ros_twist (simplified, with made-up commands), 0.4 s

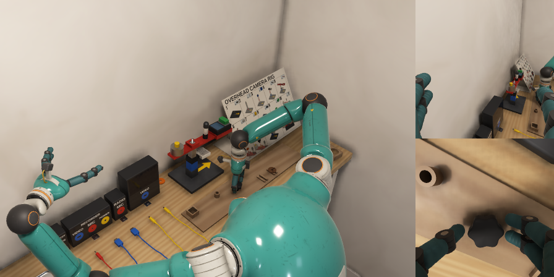R 372 -267 36, -1 -1 -100, 50 -87 0, 49, tips 0 -34 145, 12 33 147, -12 33 146. L 467 343 469, 50 -87 -7, -87 -49 -11, 126, tips 0 75 145, 12 -74 147, -12 -74 147. Base. Camera -445 738 1297, 55 -56 -62, -70 -71 2

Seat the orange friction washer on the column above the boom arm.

right_twist: {linear: {x: 0.000, y: 0.000, z: 0.028}, angular: {x: 0.00, y: 0.00, z: 0.00}}
right_gripper: {position: 0.051}
right_thumb: {thumb_x: 0.000, thumb_y: 0.000, thumb_z: 0.000}
right_index: {index_x: 0.000, index_y: 0.000, index_z: 0.000}
right_middle: {middle_x: 0.000, middle_y: 0.000, middle_z: 0.000}
left_twist: {linear: {x: 0.000, y: 0.000, z: 0.000}, angular: {x: 0.00, y: 0.00, z: 0.00}}
left_gripper: {position: 0.126}
left_thumb: {thumb_x: 0.000, thumb_y: 0.000, thumb_z: 0.000}
left_index: {index_x: 0.000, index_y: 0.000, index_z: 0.000}
left_middle: {middle_x: 0.000, middle_y: 0.000, middle_z: 0.000}
cmd_vel: {linear: {x: 0.000, y: 0.000}, angular: {z: 0.000}}
